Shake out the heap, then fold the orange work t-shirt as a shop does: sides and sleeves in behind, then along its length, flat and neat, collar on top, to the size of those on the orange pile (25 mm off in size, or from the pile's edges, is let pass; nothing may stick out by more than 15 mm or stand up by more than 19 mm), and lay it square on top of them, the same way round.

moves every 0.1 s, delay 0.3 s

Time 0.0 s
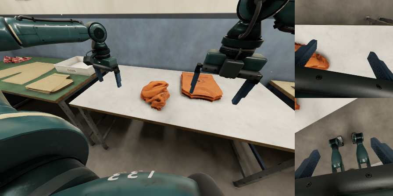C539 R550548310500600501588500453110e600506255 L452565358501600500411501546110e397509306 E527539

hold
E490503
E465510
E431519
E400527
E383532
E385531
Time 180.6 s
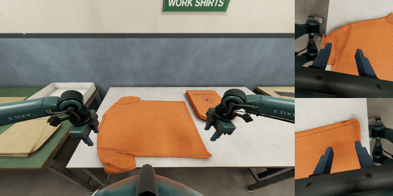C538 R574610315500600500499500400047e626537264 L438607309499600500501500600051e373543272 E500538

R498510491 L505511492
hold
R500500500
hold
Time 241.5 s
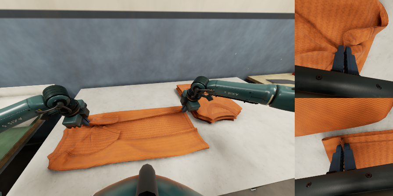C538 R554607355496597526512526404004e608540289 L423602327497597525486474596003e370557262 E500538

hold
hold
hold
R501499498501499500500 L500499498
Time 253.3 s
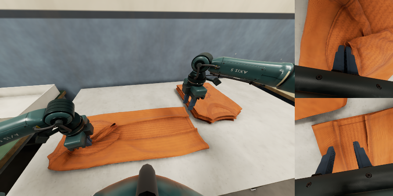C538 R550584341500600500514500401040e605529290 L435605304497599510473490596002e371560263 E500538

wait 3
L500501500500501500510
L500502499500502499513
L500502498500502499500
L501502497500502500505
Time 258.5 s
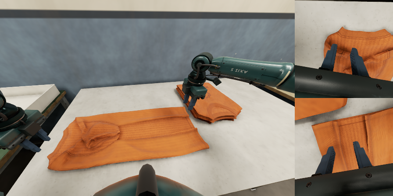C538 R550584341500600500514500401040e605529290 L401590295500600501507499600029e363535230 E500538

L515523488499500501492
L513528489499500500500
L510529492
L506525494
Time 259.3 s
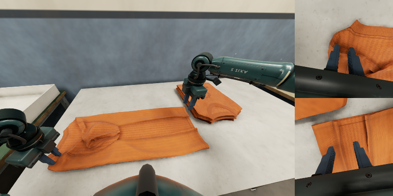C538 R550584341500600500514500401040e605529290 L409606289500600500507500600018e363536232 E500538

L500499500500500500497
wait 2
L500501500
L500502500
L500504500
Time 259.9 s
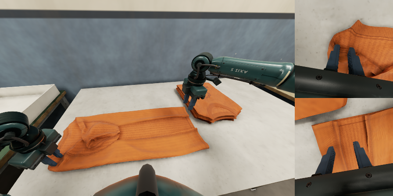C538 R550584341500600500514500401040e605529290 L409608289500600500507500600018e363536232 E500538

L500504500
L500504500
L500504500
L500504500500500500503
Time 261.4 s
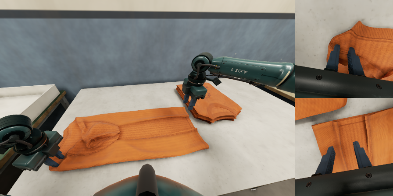C538 R550584341500600501514501401040e605529290 L409611289500600500507500600018e363537233 E500538

L495476503501500500500
L492469506501500500508
L488466510
L486469512500500500508
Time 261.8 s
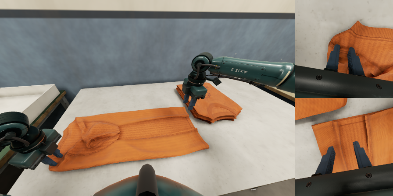C538 R550584341500600500514500401040e605529290 L409607289500600500507500600018e363536232 E500538

L486475512
L489483510
L493491506
hold
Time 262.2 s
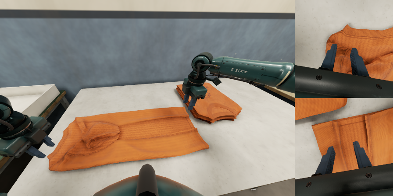C538 R550584341500600500514500401040e605529290 L404594293500600501507499600030e363534230 E500538

hold
hold
L508504503500502500497
L517509507500503500493
L524516510500505500500
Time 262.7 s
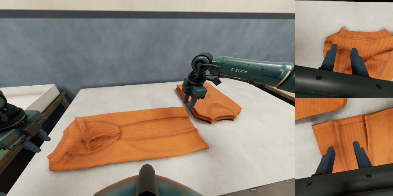C538 R550584341500600500514500401040e605529290 L401591295500600500507500600030e363534230 E500538

L526522511500506500497
L522527509499506500500
L515529506500504500500
L508527504500502500500
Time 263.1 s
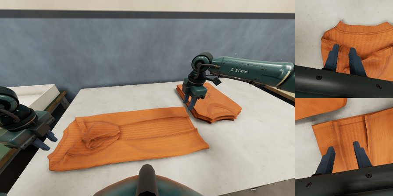C538 R550584341500600500514500401040e605529290 L407594298500600500511500599023e363539237 E500538

L504522501
L502513500
hold
L500500500
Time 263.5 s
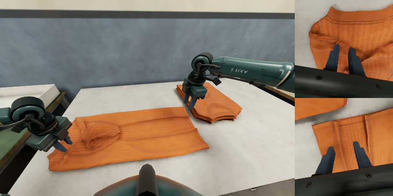C538 R550584341500600501514500401040e605529290 L414605300500600500517500598020e364547245 E500538

hold
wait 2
L500501500
L500503500
L500504500
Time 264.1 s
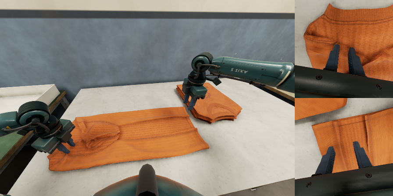C538 R550584341500600500514500401040e605529290 L414609300500600500517500598020e364548245 E500538

L500504500
L500504500
L500504500
L500504500
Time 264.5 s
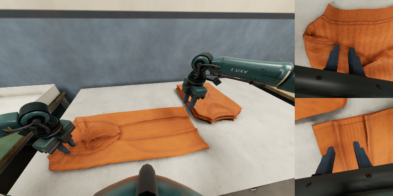C538 R550584341500600500514500401040e605529290 L414610300500600500517500598020e364549245 E500538

L500504500
hold
hold
L500504500
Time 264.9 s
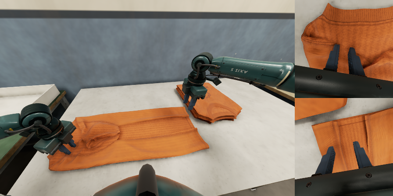C538 R550584341500600501514501401040e605529290 L414611301500600500517500598020e364549245 E500538

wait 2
L501491501
L503481502
L507476504500502500500
L511478505500504500497
L516485508500508500500
L521494510500512500495
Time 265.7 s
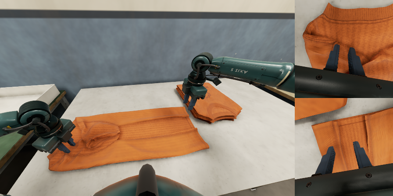C538 R550584341500600500514500401040e605529290 L415607301500600500517500599020e364549246 E500538

L524499511500514500500
L524501511500514500500
L520505510500512500500
L515511508501510500500
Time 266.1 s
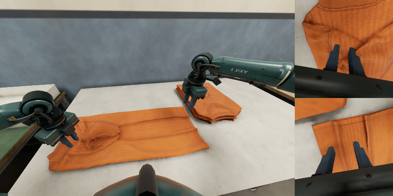C538 R550584341500600500514500401040e605529290 L421601304500600500528500596020e366553253 E500538

L510518505
L506522502
L502516501
L500506500500500499497
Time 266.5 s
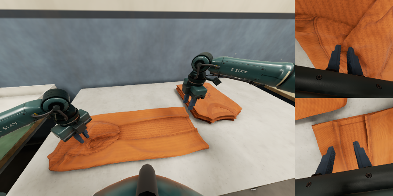C538 R550584341500600500514500401040e605529290 L429603308500600500544500590015e371560262 E500538

hold
L500500500500500500500
hold
hold
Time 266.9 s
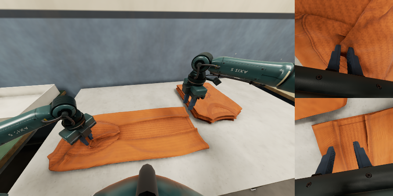C538 R550584341500600500514500401040e605529290 L431609308500600500546500589013e372562263 E500538

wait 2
L500501500500500500503
L500503500
L500504500
L500504500500500500497
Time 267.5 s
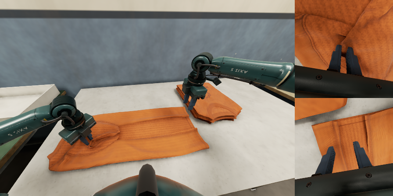C538 R550584341500600500514500401040e605529290 L431609308500600500546500589012e372562263 E500538

L500504500
L500504500
L500504499
hold
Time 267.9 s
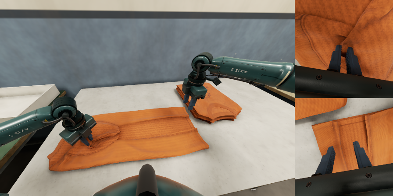C538 R550584341500600500514500401040e605529290 L431610308500600500546500589012e372563263 E500538

hold
L500504500
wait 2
L498491501
L496481503
L492477508500502500503
L488480511500505500500
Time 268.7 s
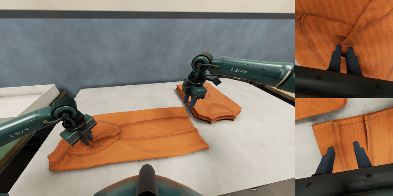C538 R550584341500600501514501401040e605529290 L431611309500600500546499589012e372563263 E500538

L484487514499510500500
L481495517499514500500
L479500519500516500500
L479501520500516500500
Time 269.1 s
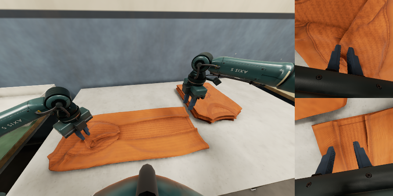C538 R550584341500600500514500401040e605529290 L427602312500600500550500587015e371560263 E500538

L482504517500514501500
L486510513500511501500
L490518509500506500500
L494523505
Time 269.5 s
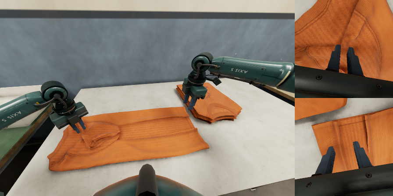C538 R550584341500600501514501401040e605529290 L419602320501600499568500573015e371559263 E500538

L498516502
L500507500
hold
hold
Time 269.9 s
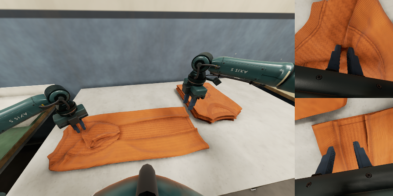C538 R550584341500600500514500401040e605529290 L415609323500600499573501568015e371560263 E500538

hold
L499501500
L499503500
L500505500
L500505500
L500505500
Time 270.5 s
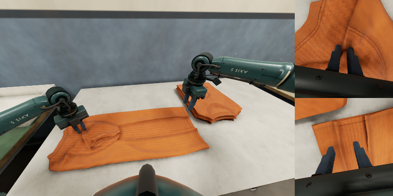C538 R550584341500600500514500401040e605529290 L415610323500600499573500568015e371561263 E500538

L500505500500500500497
L500505499
hold
hold
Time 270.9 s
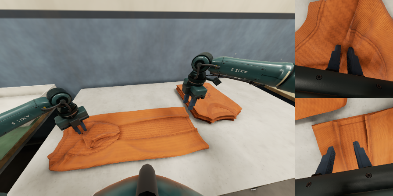C538 R550584341500600501514501401040e605529290 L415611323500600499573500568015e371561263 E500538

hold
hold
L499492500
L498483501
L497477503500501500503
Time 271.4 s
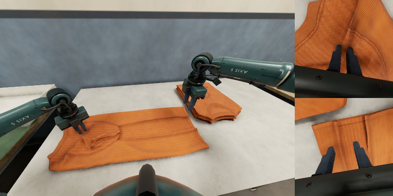C538 R550584341500600501514501401040e605529290 L415611323500600500573500568012e371561263 E500538

L495477506500503500500
L490485512500508501500
L487496516500511501500
L488505515500511500503
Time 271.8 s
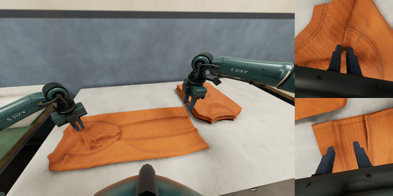C538 R550584341500600500514500401040e605529290 L414604324500600499574500567012e371560263 E500538

L491510511500509500500
L495518506
L497522503
L499516501
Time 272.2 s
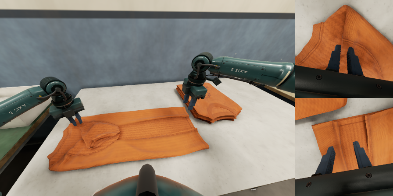C538 R550584341500600501514500401040e605529290 L410603330500600499583500556015e372559266 E500538

L500506500500500500497
L500500500500500500508
L500500500
hold
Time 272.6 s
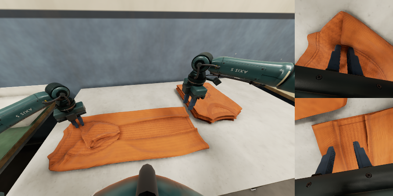C538 R550584341500600500514500401040e605529290 L409610331500600499584501554012e373561266 E500538

hold
L500501500
L500503500
L500504500
L500504500
L500504500
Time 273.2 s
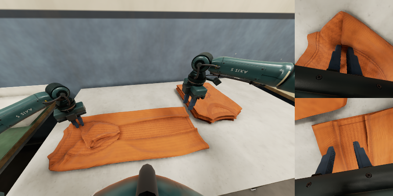C538 R550584341500600500514500401040e605529290 L409610331500600499584501554013e373561266 E500538

hold
L500503499
L500504499
hold
hold
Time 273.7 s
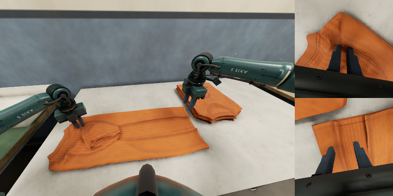C538 R550584341500600501514501401040e605529290 L409611331500600500584501554013e373562266 E500538

L500505499
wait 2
L499491500
L499482501
L497477504500501500500
L494478506500503500500
L489485512500508500500
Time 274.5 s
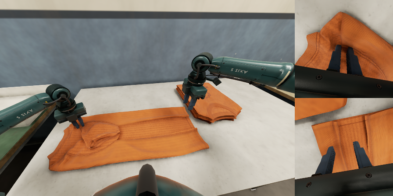C538 R550584341500600500514500401040e605529290 L409610331500600499584501554013e373561266 E500538

L486495515500511500500
L486505514500511500500
L489511511500509500500
L494518506
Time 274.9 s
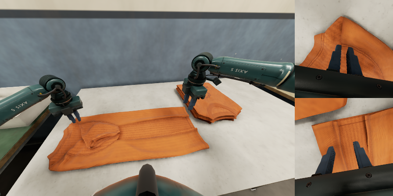C538 R550584341500600500514500401040e605529290 L406602334500600500587500550013e373559268 E500538

L497521503
L499516501
hold
hold
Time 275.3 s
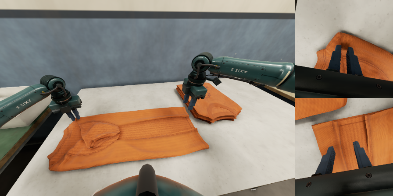C538 R550584341500600501514500401040e605529290 L402606338500600499592500539013e374560269 E500538

hold
L500501500
L500503500
L500505499
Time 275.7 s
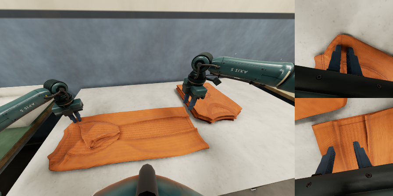C538 R550584341500600500514500401040e605529290 L401610339500600499592500539013e375561269 E500538

L500505499
L500505500
L500505500
hold
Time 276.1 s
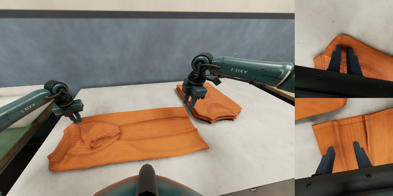C538 R550584341500600500514500401040e605529290 L401611339500600500592500539013e375562269 E500538

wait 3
L500505499
hold
hold
L500494500
L501486499499500500503
L503475499499501500503
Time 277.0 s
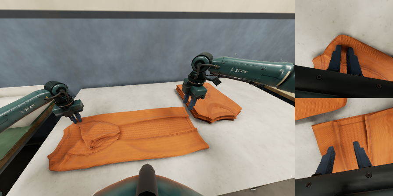C538 R550584341500600501514501401040e605529290 L401611339500600500592500539013e374562269 E500538

L504467497500502500506
L508464494500505500500
L512467491500508500504
L517470487500510500500
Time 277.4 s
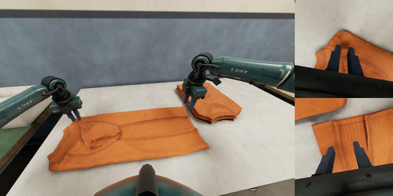C538 R550584341500600500514500401040e605529290 L402604338500600499592500538019e374560270 E500538

L522472483500510500504e497486500
L527474479500509500500e496482499
L530478477499509500500e498482502
L528484479499508499500e500487503
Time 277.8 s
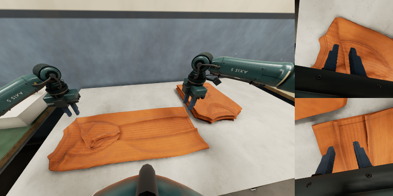C538 R550584341500600500514500401040e605529290 L408590334500600500596500527027e374556270 E500538

L521489484499506499500e500490502
L512494491e499493500
L504499497500501500503
hold
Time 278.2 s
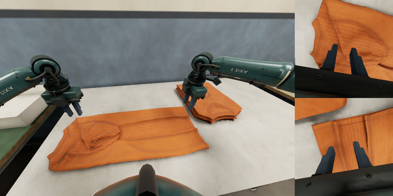C538 R550584341500600500514500401040e605529290 L419582325500600499599500515027e373550271 E500538

hold
L500500500
hold
hold
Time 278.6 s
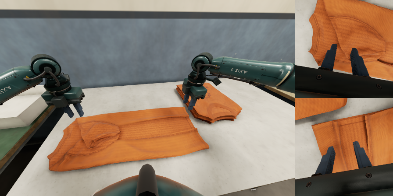C538 R550584341500600500514500401040e605529290 L421581323500600499599500513030e373548271 E500538

L510504497
L522509493500500500503
R500500500 L533517490
L538523488
L537528488
L533531489500499499500
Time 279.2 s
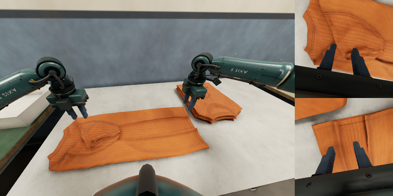C538 R550584341500600500514500401040e605529290 L427584321500600499599500513033e374549272 E500538

L528535491
L523536492501500499503
L516532495
L509525497
